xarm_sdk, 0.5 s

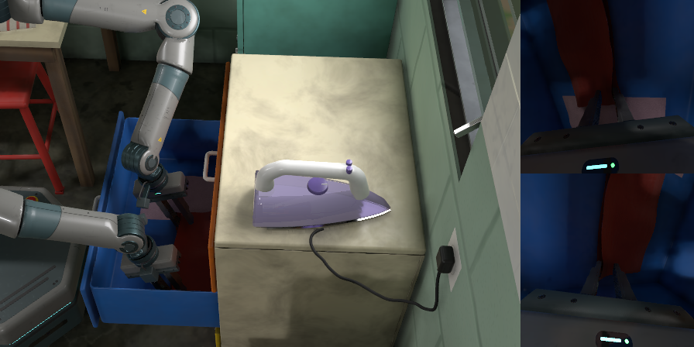R 707 226 651, 23 23 -95, 67 67 32, 28. L 552 376 652, 22 23 -95, -67 -67 -32, 28. Camera 1484 -237 2200, -46 44 -78, 68 73 1
right.set_servo_cartesian([706.6, 226.2, 651.4, 161.2, 0.2, 135.1])
right.set_gripper_position(185)
left.set_servo_cartesian([552.4, 375.7, 652.5, -161.1, 0.2, -44.6])
left.set_gripper_position(183)

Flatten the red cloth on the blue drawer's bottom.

right.set_servo_cartesian([704.4, 224.1, 691.9, 161.3, 0.4, 135.1])
right.set_gripper_position(272)
left.set_servo_cartesian([549.9, 372.4, 692.8, -161.2, 0.2, -44.8])
left.set_gripper_position(270)
